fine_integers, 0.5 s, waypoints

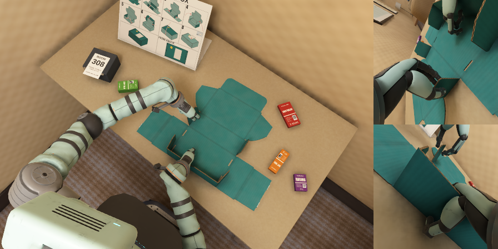R 406 30 6, 5 1 -100, 100 1 5, 28, tips 13 11 91, 13 68 91, 5 37 63. L 561 122 64, 26 0 -97, 0 100 0, 17, tips 13 -24 104, 18 -54 105, 3 -54 105. Base. Camera 175 -142 1144, 30 22 -93, 57 -82 -1
40556,2969,575,21948,22077,729,2829,1297,1141,9056,1317,6795,9126,520,3665,6285,56081,12156,6352,9,28773,59,1707,1268,-2440,10443,1809,-5440,10514,350,-5374,10516,0,0,0

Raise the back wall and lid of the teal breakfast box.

40555,2928,-424,21929,21981,600,2923,1297,1041,9056,1315,6806,9129,442,3664,6232,56139,11747,6228,2,28781,63,171,1279,-3178,10446,1809,-4590,10521,350,-4428,10525,-4,3,0
